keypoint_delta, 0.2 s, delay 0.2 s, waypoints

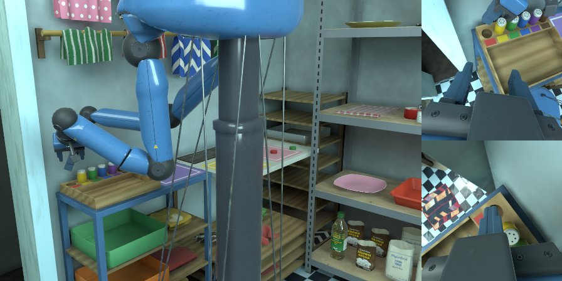R -572 483 1521, -40 90 -14, -32 0 95, 0. L -494 387 1351, -21 71 68, 95 0 30, 60. Base. Camera 1323, 0 24 97, 100 1 0

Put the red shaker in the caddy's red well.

R506497500502500496499500505 L500501500505499502497499499 B500500500
